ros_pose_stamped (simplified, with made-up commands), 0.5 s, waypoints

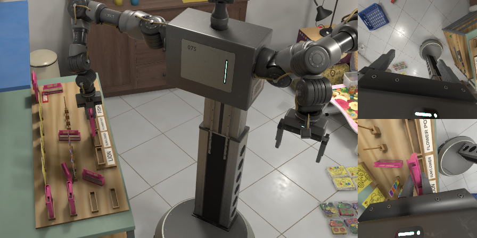R 185 -546 153, 0 0 -100, -71 71 0, 20. L 409 433 572, 0 0 -100, 0 -100 0, 110. Base. Camera 1414 578 1439, -69 -37 -62, -49 87 2
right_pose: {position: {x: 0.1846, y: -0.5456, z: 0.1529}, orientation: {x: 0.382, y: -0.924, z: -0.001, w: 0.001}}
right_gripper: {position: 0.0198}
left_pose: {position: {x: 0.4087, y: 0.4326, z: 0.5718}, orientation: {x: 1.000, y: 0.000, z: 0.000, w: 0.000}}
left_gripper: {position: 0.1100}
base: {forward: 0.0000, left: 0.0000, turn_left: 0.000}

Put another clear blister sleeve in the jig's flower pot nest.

right_pose: {position: {x: 0.1169, y: -0.5978, z: 0.1434}, orientation: {x: 0.381, y: -0.924, z: 0.000, w: 0.001}}
right_gripper: {position: 0.0000}
left_pose: {position: {x: 0.4088, y: 0.4327, z: 0.5721}, orientation: {x: 1.000, y: 0.000, z: 0.000, w: 0.000}}
base: {forward: 0.0002, left: 0.0000, turn_left: 0.000}
